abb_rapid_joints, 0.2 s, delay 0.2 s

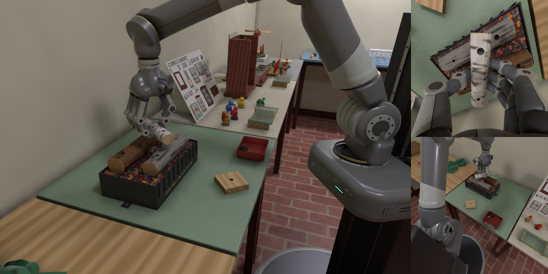R joints 9 28 -17 87 -14 78 -77, 606 -216 170, -1 0 -100, 89 46 -1, 33, tips 0 -29 176, 30 27 178, 0 27 178, -30 28 178. Torso joints 624. Base. Camera 618 625 528, -18 -89 -43, -98 19 2
MoveAbsJ [9.2,28.4,-16.7,86.9,-13.9,78.2,-77.0], vmax, fine, tool0;
g_MoveTo 32.8;
Set_thumb [0.0,-29.0,175.7];
Set_index [30.3,26.6,178.3];
Set_middle [0.0,27.1,178.2];
Set_ring [-30.3,27.7,177.7];
Set_torso [623.8];
Set_base [0.0,0.0,0.0];

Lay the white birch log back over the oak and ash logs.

MoveAbsJ [9.3,28.1,-16.7,87.8,-13.3,77.0,-76.7], vmax, fine, tool0;
g_MoveTo 17.8;
Set_thumb [0.0,-13.7,170.9];
Set_index [30.3,17.5,176.0];
Set_middle [0.0,18.9,176.2];
Set_ring [-30.3,20.4,176.0];
